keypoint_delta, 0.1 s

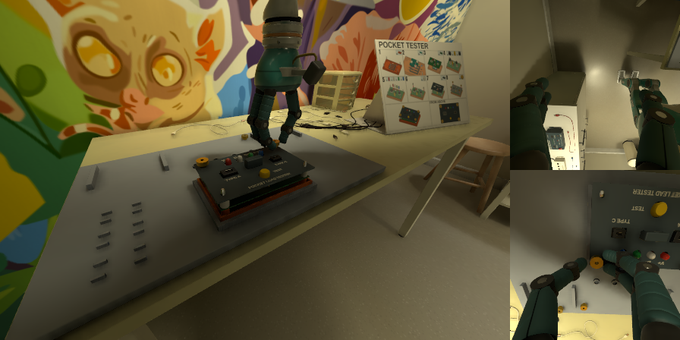R 41 130 338, 0 100 0, -79 0 -61, 22, tips 0 -20 146, 12 19 147, -12 19 147. L -557 -181 -146, 0 100 0, 86 0 52, 126, tips 0 75 145, 12 -74 147, -12 -74 147. Base. Head -31 31. Camera 206, 0 51 86, 100 0 0

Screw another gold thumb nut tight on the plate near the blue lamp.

R499499501484500513516500487t500501500i500500500m500501500 L500500500 B500500500 E501500
